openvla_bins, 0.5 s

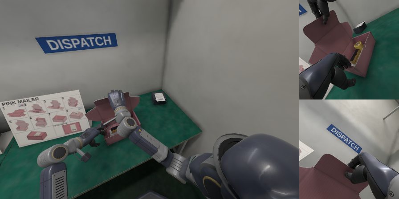R -219 -13 588, -40 -15 91, -22 -94 -25, 0, tips 15 38 124, 20 53 125, 5 53 124, -12 53 122, -28 62 109. L -290 236 595, 8 56 82, -30 80 -52, 42, tips 15 -18 125, 21 -75 125, 4 -75 125, -12 -76 122, -27 -78 110. Base. Camera 1456, 0 -76 -65

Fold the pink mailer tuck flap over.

141 174 131 155 119 137 0 127 122 131 128 130 129 128 129 128 128 129 128 128 128 128 128 128 128 128 128 128 113 128 128 128 128 128 128 128 128 128 128 128 128 128 128 128 128 128 128
